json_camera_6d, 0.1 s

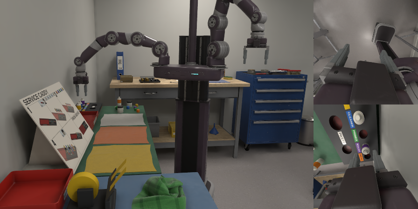R -516 -71 1741, 0 98 22, -99 2 -12, 42. L 525 -228 1349, 0 97 22, -93 -8 35, 94. Base. Camera 431, 1 -97 -22
{"right": {"position": [-0.516, -0.071, 1.741], "rotation": [0.122, 0.217, -0.969, -0.993, 0.023, -0.119], "gripper": 0.042}, "left": {"position": [0.525, -0.228, 1.349], "rotation": [-0.361, 0.208, -0.909, -0.933, -0.081, 0.352], "gripper": 0.094}, "base": [0.000, 0.000, 0.000]}

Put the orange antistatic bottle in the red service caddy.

{"right": {"position": [-0.505, -0.085, 1.741], "rotation": [0.122, 0.228, -0.966, -0.993, 0.021, -0.120], "gripper": 0.042}, "left": {"position": [0.525, -0.228, 1.349], "rotation": [-0.361, 0.209, -0.909, -0.933, -0.082, 0.352], "gripper": 0.094}, "base": [0.000, 0.000, 0.000]}
